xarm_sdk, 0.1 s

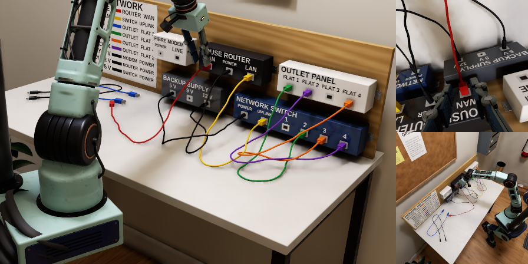R 580 337 1010, 41 16 -90, -35 94 1, 32. Base. Camera -345 -1007 1492, 52 75 -41, 83 -55 4
arm.set_servo_cartesian([580.1, 337.4, 1009.9, 179.5, 26.1, -159.7])
arm.set_gripper_position(196)
base.move(0.0, 0.0, 0.0)

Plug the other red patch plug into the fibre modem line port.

arm.set_servo_cartesian([537.3, 327.1, 1022.7, 179.8, 25.7, -156.2])
